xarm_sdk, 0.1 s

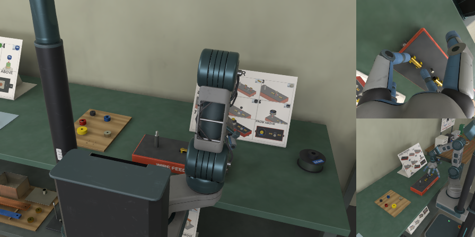R 399 -140 80, 0 0 -100, 0 100 0, 43, tips 0 -31 157, 99 0 155, 0 31 157, -100 0 155. Base. Camera -602 -228 816, 83 19 -52, 25 -97 5
arm.set_servo_cartesian([399.0, -140.3, 79.6, 179.8, 0.2, -179.7])
arm.set_gripper_position(228)
arm.move_thumb(0.0, -31.0, 157.0)
arm.move_index(98.9, 0.0, 154.7)
arm.move_middle(0.0, 31.1, 156.8)
arm.move_ring(-99.7, 0.0, 154.9)
base.move(0.0, 0.0, 0.0)

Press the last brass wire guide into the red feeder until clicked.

arm.set_servo_cartesian([398.6, -140.4, 85.6, 179.8, 0.1, -179.7])
arm.set_gripper_position(237)
arm.move_thumb(0.0, -31.8, 157.1)
arm.move_index(115.6, 0.0, 144.9)
arm.move_middle(0.0, 32.0, 156.8)
arm.move_ring(-116.8, 0.0, 144.2)
